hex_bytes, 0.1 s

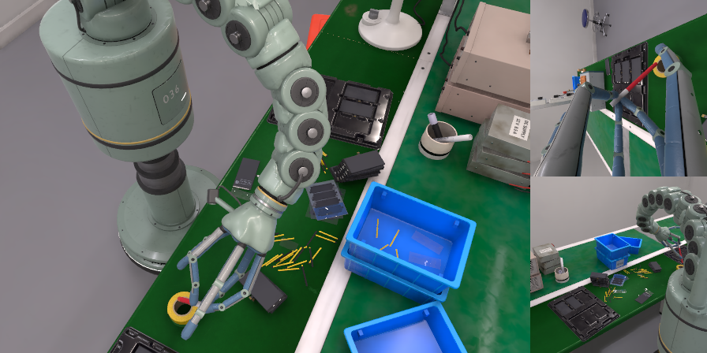R -115 720 246, -56 57 -60, 80 57 -20, 7, tips 0 -10 191, 103 -33 189, 6 8 191, -6 8 191, -103 -33 189. Camera 1647, -1 82 58, 100 1 0

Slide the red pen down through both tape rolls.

8008017FF800800800FFF800800800800800800800800800800800800800800800
